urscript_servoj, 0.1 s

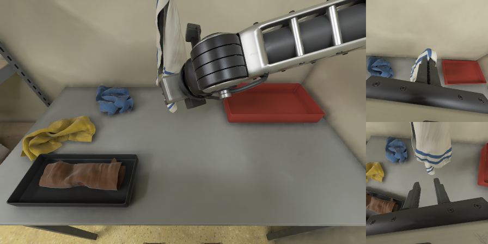R joints 109 24 -105 123 -125 67 88, 440 11 232, 63 27 -72, 40 -91 1, 31. L joints 100 26 -66 108 54 -92 -117, 523 46 432, 82 -15 -55, -18 -98 0, 2. Torso joints 416. Base. Head 0 49. Camera 118 0 486, 66 0 -75, 0 -100 0
servoj([1.8959, 0.4175, -1.8300, 2.1549, -2.1819, 1.1723, 1.5274]) # right
rq_move(183) # right
servoj([1.7477, 0.4598, -1.1574, 1.8791, 0.9404, -1.6114, -2.0400]) # left
rq_move(249) # left
set_torso([0.416])
set_base([0.000, 0.000, 0.0000])
set_head([-0.0012, 0.8497])

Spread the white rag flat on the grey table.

servoj([1.8915, 0.2794, -1.8032, 2.0823, -2.1800, 1.2875, 1.6650]) # right
servoj([1.7466, 0.4606, -1.1577, 1.8808, 0.9393, -1.6106, -2.0388]) # left
rq_move(255) # left
set_base([0.000, 0.000, -0.0002])
set_head([-0.0011, 0.8526])
